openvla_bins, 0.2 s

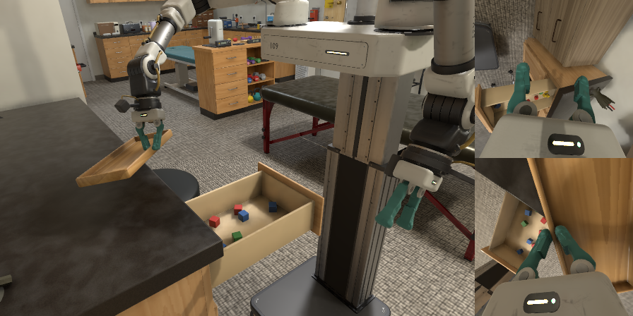R -221 -32 785, 9 99 5, -98 8 19, 6. L 255 99 489, -37 92 14, -72 -19 -66, 71. Camera 1370, -4 -89 -45

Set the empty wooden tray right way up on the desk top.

91 140 133 134 116 142 0 128 128 128 128 128 128 253
